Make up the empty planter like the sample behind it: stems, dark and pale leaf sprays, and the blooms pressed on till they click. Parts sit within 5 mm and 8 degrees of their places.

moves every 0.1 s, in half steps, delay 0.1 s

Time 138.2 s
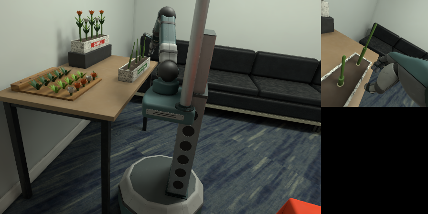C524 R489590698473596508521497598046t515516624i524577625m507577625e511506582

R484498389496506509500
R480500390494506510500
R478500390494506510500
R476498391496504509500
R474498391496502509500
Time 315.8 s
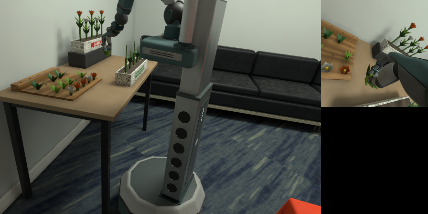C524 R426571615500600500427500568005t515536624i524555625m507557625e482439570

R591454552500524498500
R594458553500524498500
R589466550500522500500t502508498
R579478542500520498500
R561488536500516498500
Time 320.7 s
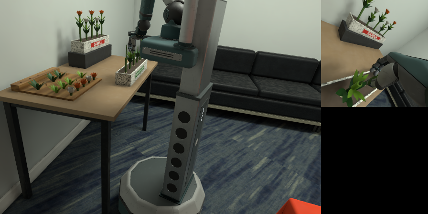C524 R458576643493599512454486588021t515529625i524565626m506565625e492446586

R463500492500492500500
R468500486500492500500
R479500486
R487500488500496500500
hold
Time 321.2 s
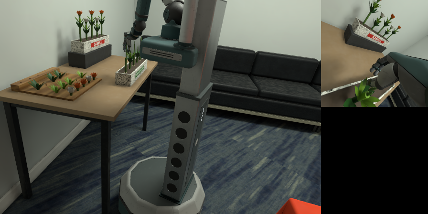C524 R450577641493599512449486585021t515529625i524565626m506565625e488447586

hold
hold
hold
hold
R502476510500502500500
R500454518
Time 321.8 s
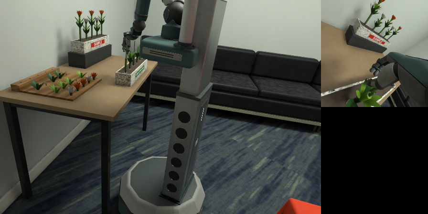C524 R449577641493599512448487584021t515529625i524565626m506565625e488446585

R483442516500500500500
R461446507500494500500
R430466491498486498500
R410492473497480497500
R403518460495478497500
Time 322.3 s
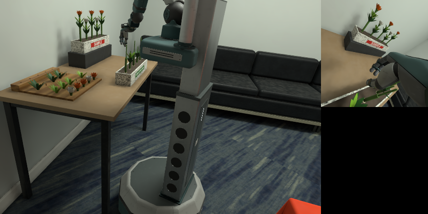C524 R439565642493599510443487581021t515529625i524565626m506565625e487442578

R405536451495480497500
R408548446495480497500
R410552446495480497500
R414556445495480497500
R416560445495480497500
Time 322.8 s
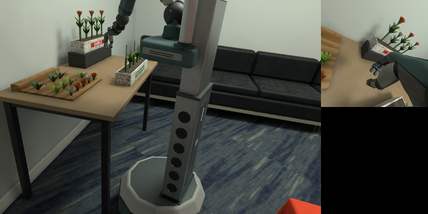C524 R416576629495600505428493569021t515529625i524565626m506565625e472451578

R416560445495482497500
R418560444495482497500
R420562444497482497500
R420564446497482497500
R426562451498484498500
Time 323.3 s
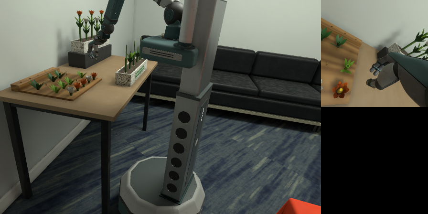C524 R395592615499600501418499557021t515529625i524565626m506565625e457466575

R433562455498488498500
R451552466500492500500
R469538478500494502500
R485518489
hold
